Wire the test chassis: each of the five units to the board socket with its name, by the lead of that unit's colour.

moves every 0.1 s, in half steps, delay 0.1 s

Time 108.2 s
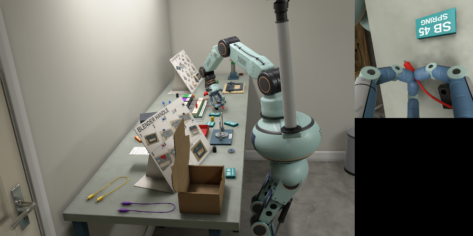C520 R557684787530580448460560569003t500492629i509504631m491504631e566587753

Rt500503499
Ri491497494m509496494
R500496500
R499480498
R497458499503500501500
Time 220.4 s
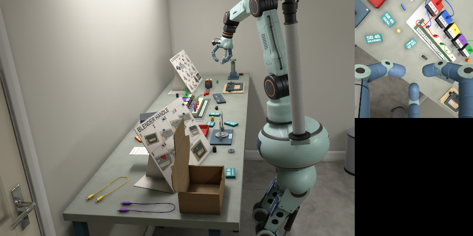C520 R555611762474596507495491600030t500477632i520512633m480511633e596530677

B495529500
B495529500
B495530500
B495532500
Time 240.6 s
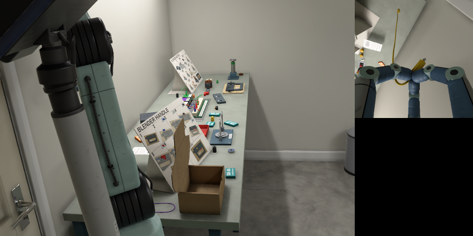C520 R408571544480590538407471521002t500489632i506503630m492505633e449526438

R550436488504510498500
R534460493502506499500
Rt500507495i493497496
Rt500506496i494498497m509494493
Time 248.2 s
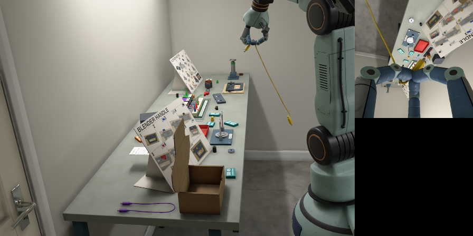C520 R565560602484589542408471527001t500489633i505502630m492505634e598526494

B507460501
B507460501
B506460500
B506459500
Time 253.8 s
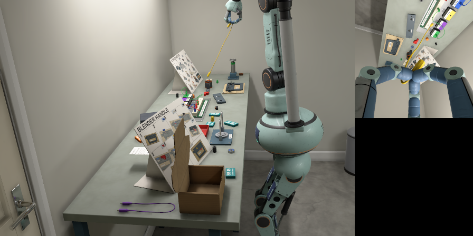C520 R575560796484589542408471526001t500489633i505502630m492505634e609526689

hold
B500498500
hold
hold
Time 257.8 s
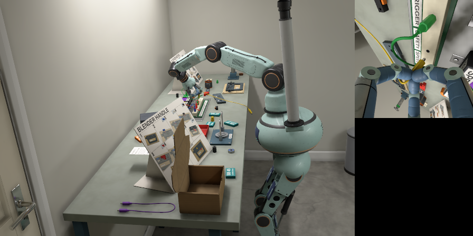C520 R523672824557577530429526566001t500490634i505502631m492505634e548592751

hold
R500506496
R499512489
R498514490
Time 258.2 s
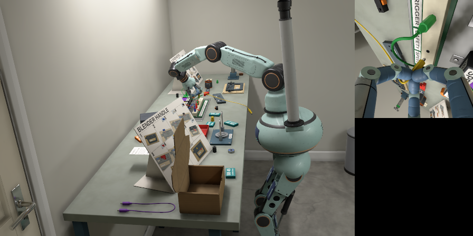C520 R524672824557577530429526566001t500490634i505502631m492505634e548592750

R498512495
R503512501
R505512506
R506510508
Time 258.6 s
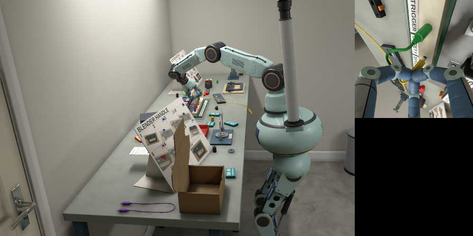C520 R524676823557577530429526566001t500490634i505502631m492505634e547593750

R504508509
R502508505
R500510500
hold
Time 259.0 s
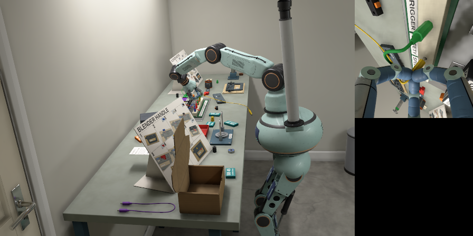C520 R524677824557577530429526566001t500489634i505502631m492505634e548594751

Rt500507495i494497496m510494492
Rt500508494i493497495m511493491
hold
hold
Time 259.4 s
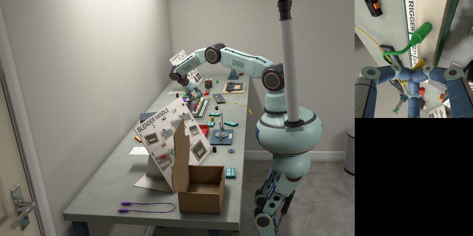C520 R524678824557577530429526566001t500489634i505502630m492505634e547594751

hold
hold
hold
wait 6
R496508500
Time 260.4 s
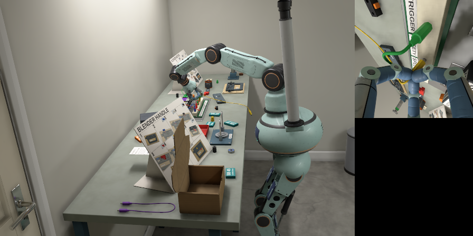C520 R524678824557577530429526566001t500489634i505502630m492505634e547594751

R491512500t500512492i489494492m516491487
R493516499t500513490i487493490m518490484
R497518499i487493489
R498518501t500514490
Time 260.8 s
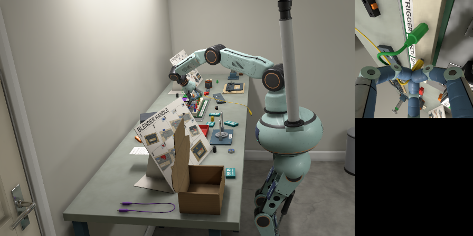C520 R523678824557577530429526566001t500489634i504502630m492505634e547596751

R498522501
R498520496
R498514495
hold
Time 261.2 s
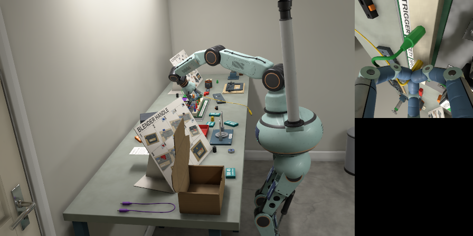C520 R523680823557577531429526566001t500489633i504501630m492505634e547597751

hold
hold
R501514502
R502514504
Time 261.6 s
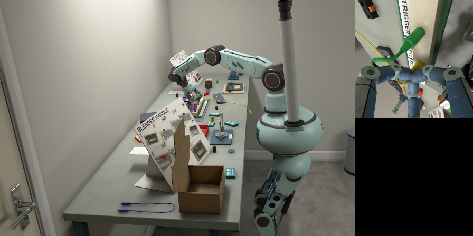C520 R523680823557576531429526566001t500489634i504501630m491505634e547597751

R502510504
R502506504
R501502502
R501498502
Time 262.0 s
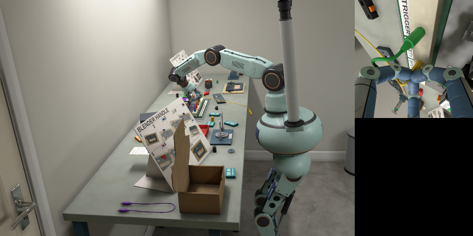C520 R523680823557577530429526566001t500489634i504501630m492504634e547597751

hold
Ri488494490
Rt500509492i493497493m512493488
Rt500500497i503502500m501499495
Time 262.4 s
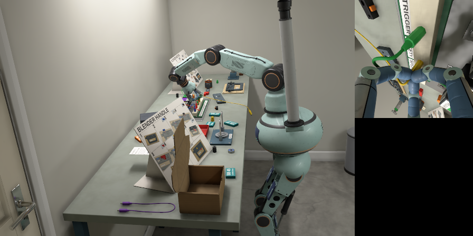C520 R523679823557577530429526566000t500489634i504502630m492505634e547596751

Rt500493499i510507502m493503498
Rt500492500i511507503m492504499
Rt500492501m491504501
R500500500t500497500m496502501
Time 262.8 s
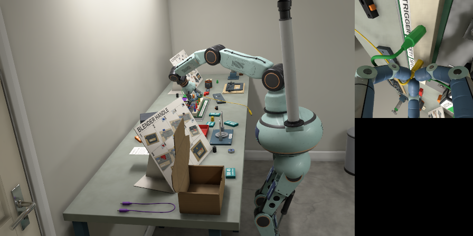C520 R523679824557577530429526566015t500483633i513507632m487508632e547596751

hold
Rt500501500
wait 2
R500486500t500495500i504502500m496503500
R500470500
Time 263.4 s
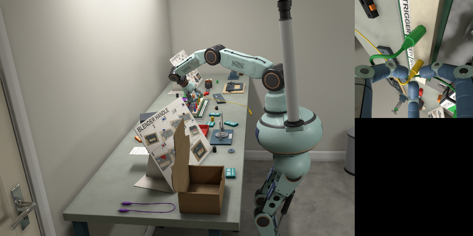C520 R523679824557577530429526566020t500482633i516509633m484509633e547595751

R502462499
R502458499i502501500
R505444498499498503500
R514430496496498506500
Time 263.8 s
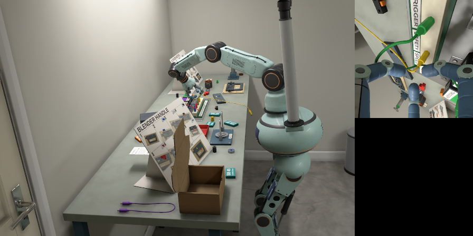C520 R523672824556577530429526566029t500477633i519511633m480512633e548591750

R529436491492496512500
R544452486489492520500
R560474481487490526500
R569492477486490526500
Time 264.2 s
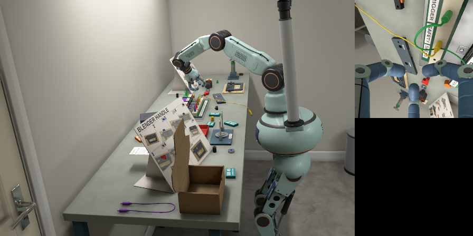C520 R529659822548583529424522562030t500477633i520511633m480512633e556573747

R574506475487490528500
R581512470487488530500
R592514465486488531500
R598514459487488528500
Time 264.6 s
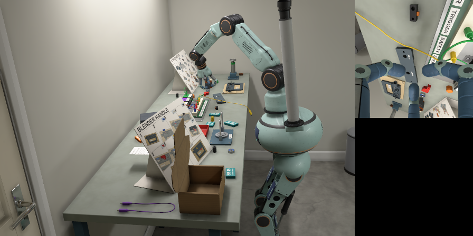C520 R546660815524594523415509552030t500477633i520511633m480512633e575550741

R594514461488490523500
R586512463489492520500
R578510464490492518500
R573510467493492514500
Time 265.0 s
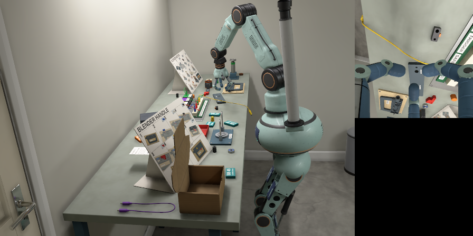C520 R563663807506598517411498546030t500477633i520511633m480512633e586543737

R568510467492494512500
R566508467493496510500
R565508468493494510500
R564510466493494510500
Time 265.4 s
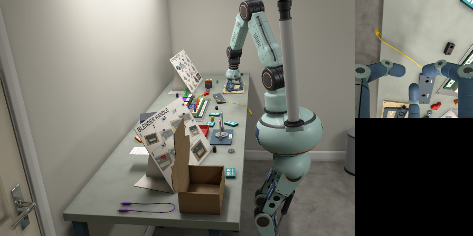C520 R580665798494599512410490542030t500477633i520511633m480512633e597538734

R564512466493496510500
R564514466495496509500
R562520467495494509500
R558528469494494507500
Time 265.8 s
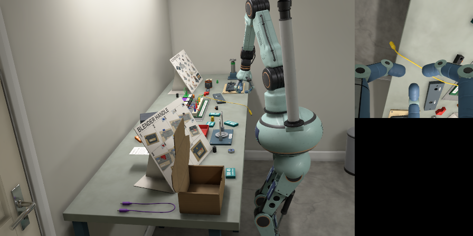C520 R591667791487599508410485540030t500477633i520511633m480512633e602536733

R551540472496496506500
R542550476496498506500
R528548485
R513538494
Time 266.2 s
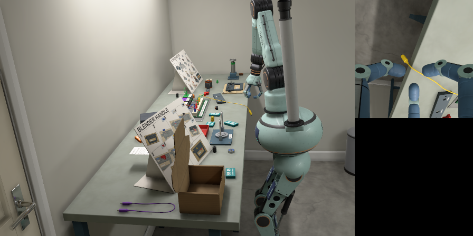C520 R602675785481598505410480538030t500477633i520511633m480512633e608538739

R503522497
R499508498
hold
hold
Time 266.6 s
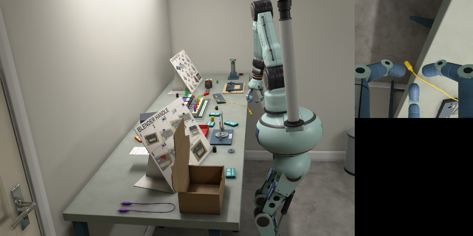C520 R604680784481598504410480538030t500477633i520511633m480512633e609541743

R503504507500496504500t500506500i495498500m504497500
R506510513502494508500
R509516520502494514500i496498500m504497500
R510520522503492516500t500501499i498498499m503499499
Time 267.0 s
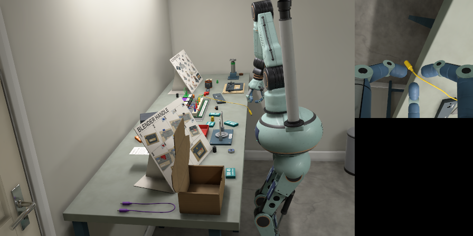C520 R604681785478597504409478536024t500481633i517510633m482510633e610542745

R509524520503492516500t500504497i493496496m507496496
R508526518504492518500t500500499i497498498m503499498
R507530519504492518500t500503498i494497497m506497497
R504534518504492518500t500498502i503502502m497502502
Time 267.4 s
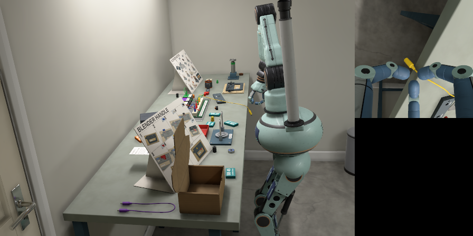C520 R606686789465594505411465530013t500484631i512507630m488507630e616548753

R500540515503492516500
R497544512503492516500
R493540508503494512500
R489534505502496505500
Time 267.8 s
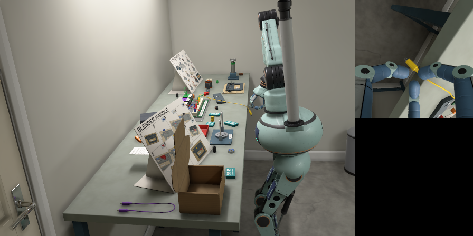C520 R605695793453588504415453523018t500483632i514508632m486509632e622557763

R490518502501498502500
R496506500
hold
hold
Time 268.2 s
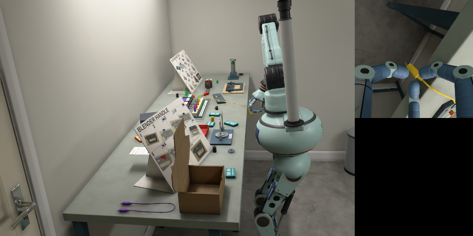C520 R604699794451587504416451521019t500483633i515509632m485509632e622562767

R496502502503502503500
R491506504
R490508502503500503500
R490506502503500503500
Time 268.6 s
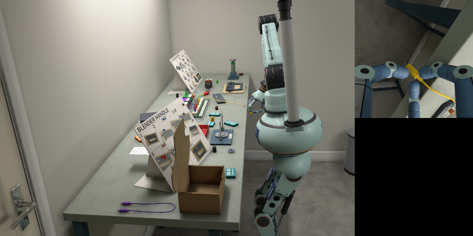C520 R602700794449586506416449521019t500483633i515509632m485509632e622563767

R495504502
hold
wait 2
R498500501t500502499i498499499m501499499
Rt500504498i496497498m504497498
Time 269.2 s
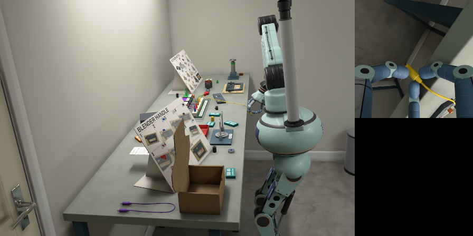C520 R601701795448585507417448521018t500483633i515508632m485509632e622564768

R496502502t500506497i493496496m507496496
Rt500506497i492496495m508495495
Rt500505498
Ri495497497m505497497
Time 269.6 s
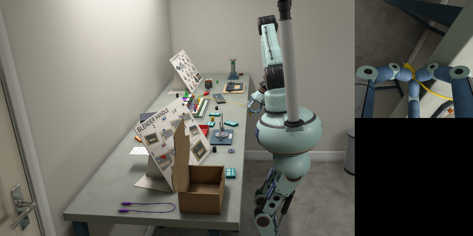C520 R601701795449585507417448521007t500488630i510505630m490505629e622564768

Rt500503499i494497497m506498497
hold
Rt500503499m506497497
Rt500503500i494498497
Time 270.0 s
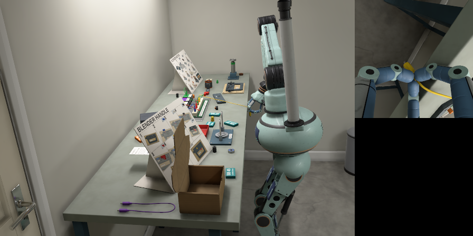C520 R601701795449585507417448521004t500491629i509504630m490505630e622564768

Rm506497497
Ri493497496m507497496
Rt500503499
hold
